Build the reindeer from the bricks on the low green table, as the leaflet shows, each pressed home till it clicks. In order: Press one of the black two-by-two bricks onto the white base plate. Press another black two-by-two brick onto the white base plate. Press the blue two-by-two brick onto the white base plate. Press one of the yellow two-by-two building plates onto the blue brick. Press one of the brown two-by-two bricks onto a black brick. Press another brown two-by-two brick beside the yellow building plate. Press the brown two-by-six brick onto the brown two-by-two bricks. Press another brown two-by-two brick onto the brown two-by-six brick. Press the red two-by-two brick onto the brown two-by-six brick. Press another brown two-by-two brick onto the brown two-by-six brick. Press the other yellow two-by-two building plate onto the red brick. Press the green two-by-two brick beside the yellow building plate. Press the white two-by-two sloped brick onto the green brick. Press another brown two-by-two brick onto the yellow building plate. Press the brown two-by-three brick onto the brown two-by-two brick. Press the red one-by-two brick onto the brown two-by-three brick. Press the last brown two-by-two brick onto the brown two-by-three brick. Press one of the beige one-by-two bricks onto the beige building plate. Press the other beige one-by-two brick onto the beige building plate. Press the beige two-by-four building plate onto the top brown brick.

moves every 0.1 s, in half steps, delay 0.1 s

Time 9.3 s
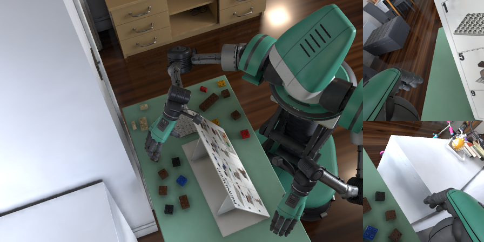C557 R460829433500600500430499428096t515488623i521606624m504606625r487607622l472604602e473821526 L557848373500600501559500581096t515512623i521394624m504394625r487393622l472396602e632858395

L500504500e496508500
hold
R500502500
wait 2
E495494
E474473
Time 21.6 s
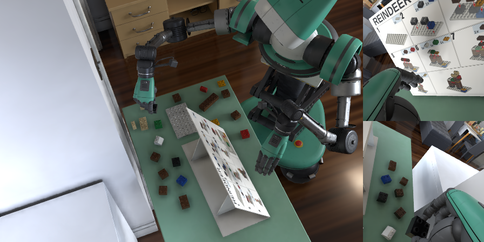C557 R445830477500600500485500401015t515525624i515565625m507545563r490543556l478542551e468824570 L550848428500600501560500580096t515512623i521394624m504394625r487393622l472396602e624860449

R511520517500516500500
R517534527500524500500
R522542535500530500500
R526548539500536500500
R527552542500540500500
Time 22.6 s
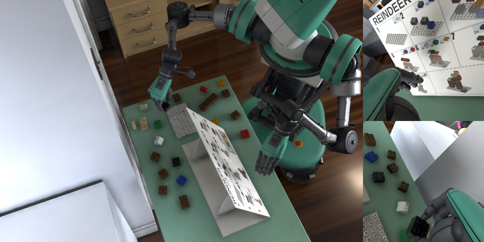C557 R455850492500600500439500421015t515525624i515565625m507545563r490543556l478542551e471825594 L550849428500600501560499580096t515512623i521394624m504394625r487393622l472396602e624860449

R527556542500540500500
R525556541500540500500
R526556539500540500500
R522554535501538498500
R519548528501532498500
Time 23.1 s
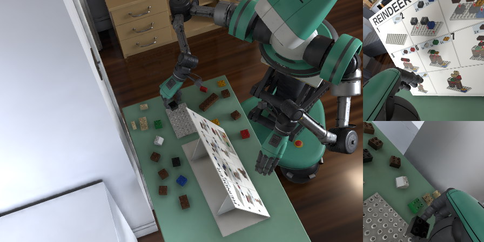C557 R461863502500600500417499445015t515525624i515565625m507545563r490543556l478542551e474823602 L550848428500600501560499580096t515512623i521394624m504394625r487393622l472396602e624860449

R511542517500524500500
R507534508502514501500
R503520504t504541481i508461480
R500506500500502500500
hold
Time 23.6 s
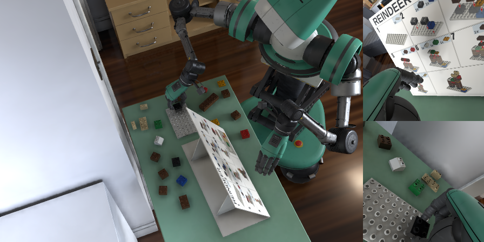C557 R465875507500600500407500464014t515526624i515565625m507545563r490543556l478542551e474826601 L550849428500600501560499580096t515512623i521394624m504394625r487393622l472396602e624861449

hold
R500510500500502500500
R501518498
R501520498
R500514500
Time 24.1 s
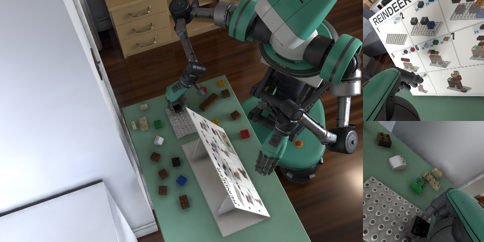C557 R465876507500600500406500466014t515526624i515565625m507545563r490543556l478542551e474827601 L550848428500600501560500580096t515512623i521394624m504394625r487393622l472396602e624860449

R500514500
R500516500
R500520500
R499522502
hold
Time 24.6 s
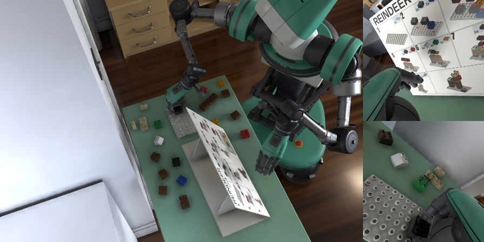C557 R465879507499600499406499466014t514526624i515566625m507545563r490543556l478542551e474828600 L550848428500600501560500580096t515512623i521394624m504394625r487393622l472396602e624860449

R499518502
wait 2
R499512502t503521494i504478493
R500506500t499500500i500499500
R500502500t500499500i500501500
R502500501t500499500i500502500
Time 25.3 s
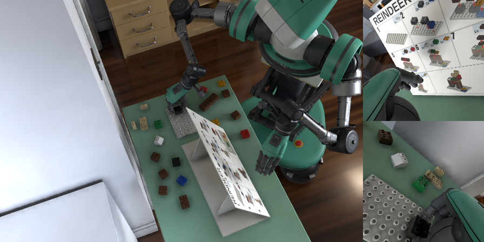C557 R465879507499600499406499466016t514525624i515566626m506545563r490543556l478542551e474828601 L550849428500600501560500580096t515512623i521394624m504394625r487393622l472396602e624861449

Rt500499500i500502500
R500496500t500498500i500502500
R500480500500498500500t501493500i500508500m500499504r500500503l500499503
R499464497500494500500t501493500i500509500m500499507r500499504
R502460488497484501500i500506499m500499507r500498507l501498506
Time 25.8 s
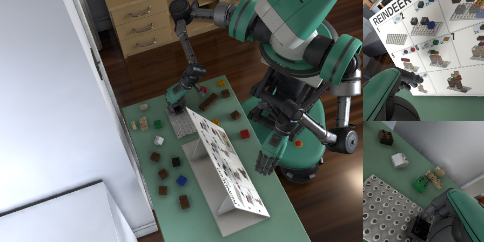C557 R465879507500600500406500465020t514522624i515570626m506545563r490543556l478542551e474828600 L550848428500600501560500580096t515512623i521394624m504394625r487393622l472396602e624861449

R504466475495474497500t500498500m500500506
R503480461493466496500m500500504r500501503l500500503
R500492450493462496500m500500503r500500502l500500502e496500486
R498500444493462496500r500500502
R497502443494462494500
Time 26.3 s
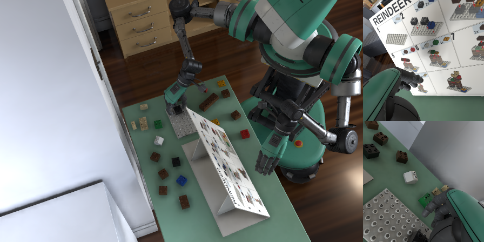C557 R465871499502600496417500445030t515516624i515577625m506543573r490541564l478540558e473826600 L550848428500600501560500580096t515512623i521394624m504394625r487393622l472396602e624860449

R496504445494462494500t500501500r500499501l501500501
R496502445494460494500
R496504445494462494500
R494504444494462494500
R494504444496462495500
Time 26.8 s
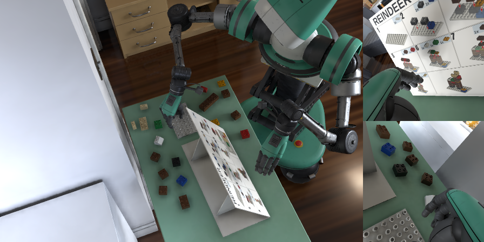C557 R464872485509599494440500420029t515517624i515577625m506543574r490540566l479539559e472831593 L550848428500600501560500580096t515512623i521394624m504394625r487393622l472396602e624860449

R494504444497462494500
R494504444497462494500
R492504443497462494500
R489504444497462494500
R489504444498462495500
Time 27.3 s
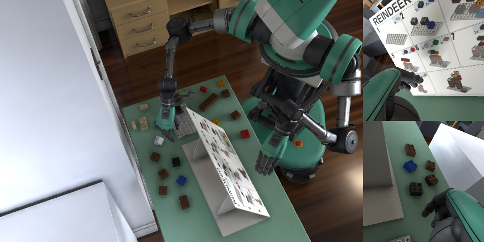C557 R463873470517598496470501404029t515517624i515577625m506543574r490540566l479539559e471837579 L550848428500600501560500580096t515512623i521394624m504394625r487393622l472396602e624860449

R488504443498462495500
R488502443499460493500
R491494445499460493500
R498486444498464495500
R507478445499474497500
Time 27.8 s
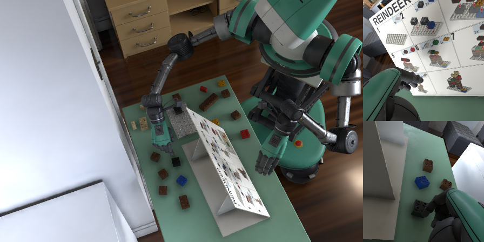C557 R461873456524597502505501400029t515517624i515577625m506543574r490540566l479539559e473840557 L550848428500600501560500580096t515512623i521394624m504394625r487393622l472396602e624860449

R514478446501484498500
R513494459500492500500
R509514475
R503518490
hold
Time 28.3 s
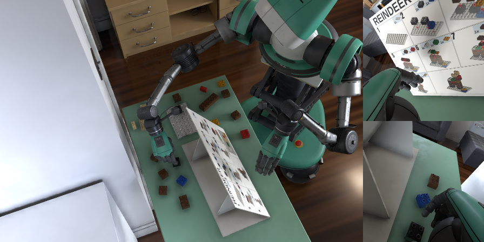C557 R463871445526597505519500402029t515517624i515577625m506543574r490540566l479539559e477836541 L550849428500600501560500580096t515512623i521394624m504394625r487393622l472396602e624860449

hold
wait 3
R499500502
hold
R499500502
hold
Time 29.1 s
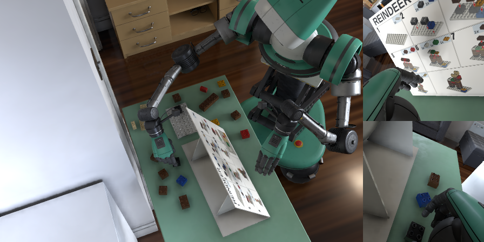C557 R463872444525597505519500402029t515517624i515577625m506543574r490540566l479539559e478837541 L550848428500600501560500580096t515512623i521394624m504394625r487393622l472396602e624860449

hold
R500522500t500505500i500496500
R498542499500498500500e504508497
R500544500i500496500
R500524500t500504500i500497500
R500510500i500497500
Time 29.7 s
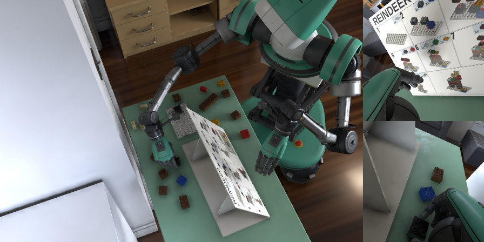C557 R463879444525597505520500402022t515521624i515573625m506543574r490540566l479539559e478838540 L550849428500600501560499580096t515512623i521394624m504394625r487393622l472396602e624861449

R500502500t500503500i500497500
Rt500504500i500497500
Ri500497500
Rt500504500i500497500
Rt501507498i501494499
Rt502522493i503478494m500500497r500501498l500500498
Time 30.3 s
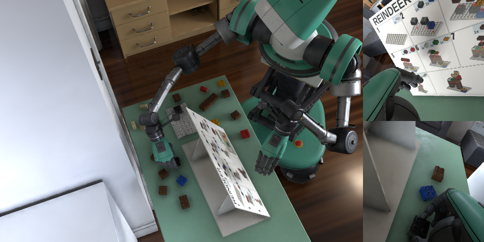C557 R463880444525597505520500402016t515525624i515570625m507543574r490540566l479539559e478838540 L550848428500600501560500580096t515512623i521394624m504394625r487393622l472396602e624861449

Rt504535485i506465485r500500497
Rt504537483i506462482m500500497r500500497l500500497
Rt504538483i507462482m500500497r500500497
R500496500m500500497r500500497l501501498
R501482503m500500497r500500497l501501498
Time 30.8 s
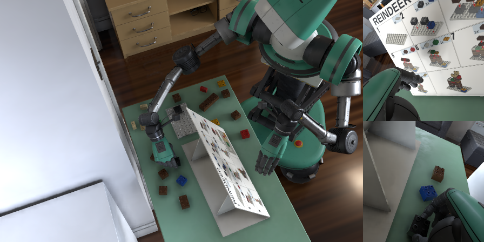C557 R463880444525597505520500402012t515529624i516568625m507543570r490540562l479540556e478839540 L550848428500600501560499580096t515512623i521394624m504394625r487393622l472396602e624861449

R502466508t505538482m500500497r500500497l500501498
R504462534500496500500
R509468562500492500500m500500497r500501497l500500498
R512478586501492498500
R515484594501492498500i507461481m500501498l500501498
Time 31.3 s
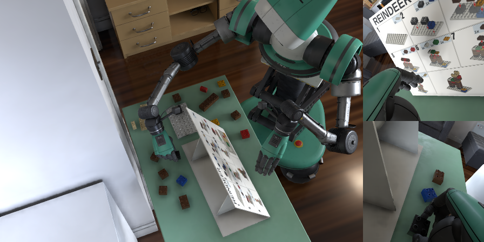C557 R464874451525597506522500402012t515529624i515569625m507543565r490540558l479541553e475838547 L550849428500600501560499580096t515512623i521394624m504394625r487393622l472396602e624861449

R516488600501490498500
R518490601501488498500m500501499r499501499e485494599
R516492600501490498500
R517496598501490498500
R515500590501490498500
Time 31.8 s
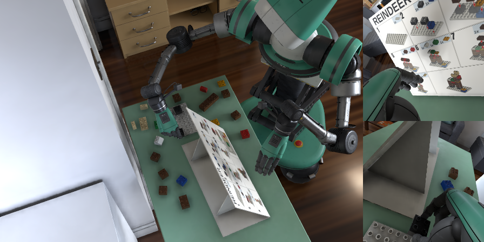C557 R467871475524597508530500405013t515529624i515569625m507545563r490542556l478542551e471838572 L550849428500600501560499580096t515512623i521394624m504394625r487393622l472396602e624861449

R513506577501492498500
R508516552501494498500
R505524528
R503518511
hold
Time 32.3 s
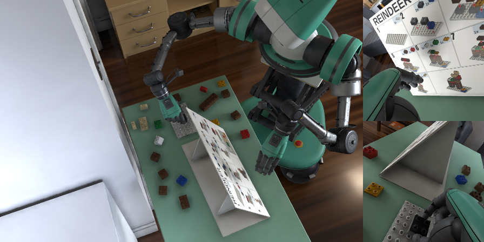C557 R470874492524597509535500406013t515529624i515569625m507545563r490542556l478542551e472836588 L550848428500600501560500580096t515512623i521394624m504394625r487393622l472396602e624861449

R500500500
hold
hold
R497506501498500499500
R495512502496500498500
R496514500496500498500
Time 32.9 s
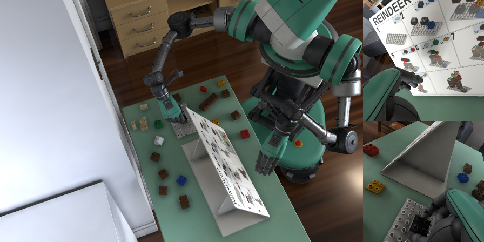C557 R470876492525596509535500406013t515529624i515569625m507545563r490542556l478542551e472836588 L550848428500600501560500580096t515512623i521394624m504394625r487393622l472396602e624861449

R498510499
R500508500
R500510500
R500512500
R502516501
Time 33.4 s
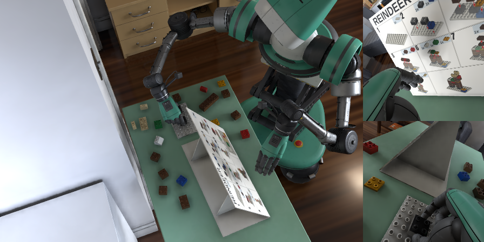C557 R469878492525596508535498406013t515529624i515568625m507545563r490542556l478542551e472837589 L550848428500600501560500580096t515512623i521394624m504394625r487393622l472396602e624861449

R502522501
R501526503
R501526503i507462482r500501499
hold
hold
R502514501
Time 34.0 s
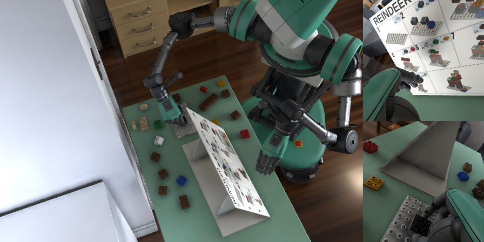C557 R469878492525597507535497406013t516529624i515568625m507545563r490542556l478542551e472837589 L550848428500600501560500580096t515512623i521394624m504394625r487393622l472396602e624861449

R502504501
R502498501
R501490503
hold
hold
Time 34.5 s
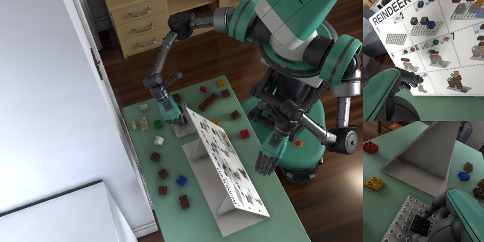C557 R470878492526596508536498407013t516529624i515568625m507545563r490543556l478542551e472837589 L550849428500600501560499580096t515512623i521394624m504394625r487393622l472396602e624861449

R500498500
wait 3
R499500502497498501500
hold
R501502503
R502506501
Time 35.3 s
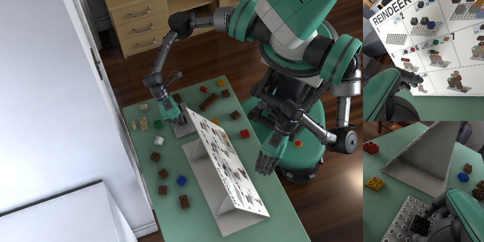C557 R469877492525597507536497407013t516529624i515568625m507545563r490543556l478542551e472837589 L550848428500600501560500580096t515512623i521394624m504394625r487393622l472396602e624861449

R500512500
R500516500
R500516500
R500518500
hold
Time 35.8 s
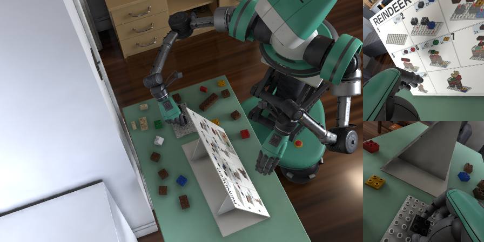C557 R469879492525597506536497407013t516529624i515568625m507545563r490543556l478542551e472837589 L550848428500600501560500580096t515512623i521394624m504394625r487393622l472396602e624861449

hold
R502518501498500504500
R504522502496500507500
R504524502496500507500
hold
hold
